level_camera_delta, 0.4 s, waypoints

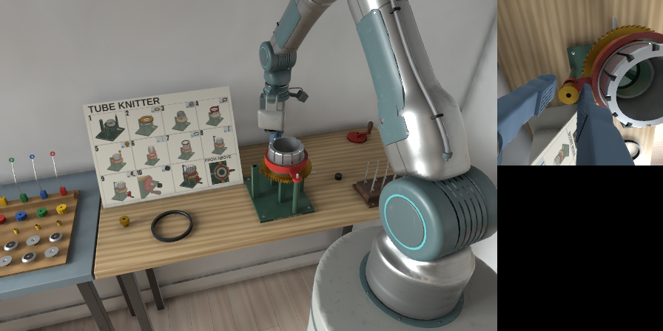R 64 575 902, 0 100 0, -19 0 -98, 33. Base. Camera 727, -2 60 80, 100 3 0

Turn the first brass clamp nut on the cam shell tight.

R513501504500391501500 B500500500
